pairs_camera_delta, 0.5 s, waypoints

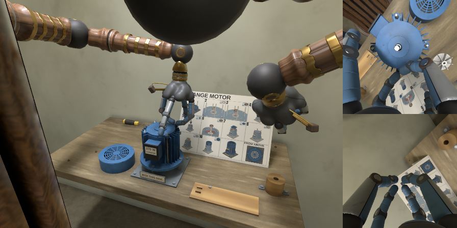R 364 5 685, 55 27 79, -83 8 55, 19, tips 0 -19 179, 19 0 178, 0 19 178, -20 0 178. L 16 42 858, -8 96 27, -91 -19 38, 3, tips 0 12 163, 129 0 170, 1 -11 163, -126 0 172. Base. Camera 569, -2 -92 -39

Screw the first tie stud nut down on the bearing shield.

R: position x=+0 y=+0 z=+0 grip=+1 thumb thumb_x=+0 thumb_y=+0 thumb_z=+0 index index_x=+0 index_y=+0 index_z=+0 middle middle_x=+0 middle_y=+0 middle_z=+0 ring ring_x=+0 ring_y=+0 ring_z=+0 | L: position x=+1 y=+1 z=+1 rotation rx=-3.5 ry=+51.9 rz=+21.5 grip=-3 thumb thumb_x=+0 thumb_y=-7 thumb_z=-5 index index_x=-11 index_y=+0 index_z=+6 middle middle_x=-1 middle_y=+8 middle_z=-6 ring ring_x=+9 ring_y=+0 ring_z=+5 | base forward=+0 left=+0 turn_left=+0.0
